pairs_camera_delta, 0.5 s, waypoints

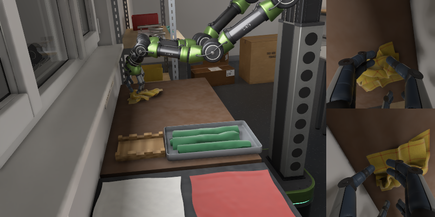R -161 -158 1669, 7 92 39, 99 -1 -15, 25, tips 0 -22 145, 12 21 147, -12 20 147. L -150 -100 1533, 7 92 39, -92 -9 39, 24, tips 0 21 145, 12 -20 147, -12 -20 147. Base. Camera 1370, -7 -92 -39

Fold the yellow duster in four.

R: position x=-18 y=+30 z=+18 rotation rx=-0.5 ry=-0.1 rz=+0.4 grip=+1 thumb thumb_x=+0 thumb_y=+0 thumb_z=+0 index index_x=+0 index_y=+0 index_z=+0 middle middle_x=+0 middle_y=+0 middle_z=+0 | L: position x=-18 y=+29 z=+18 rotation rx=+0.4 ry=-1.6 rz=-0.8 grip=+1 thumb thumb_x=+0 thumb_y=+1 thumb_z=+0 index index_x=+0 index_y=+0 index_z=+0 middle middle_x=+0 middle_y=+0 middle_z=+0 | base forward=+0 left=+0 turn_left=+0.0
